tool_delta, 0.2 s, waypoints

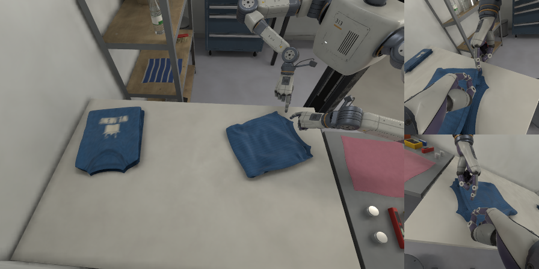R 411 787 701, 19 98 -8, -38 0 -93, 0, tips 32 78 94, 29 111 121, 6 41 64, -10 38 59, -22 37 55. L 452 772 537, 11 98 18, 85 0 -53, 0, tips 33 -78 95, 29 -110 121, 6 -40 64, -10 -38 59, -22 -37 55. Base. Camera 1641, -2 84 54, 100 2 0

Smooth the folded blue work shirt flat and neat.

R502498516500500500500t500500500i500500500m500500500r500500500l500500500 L507496516500500500500t500500500i500500500m500500500r500500500l500500500 B500500500
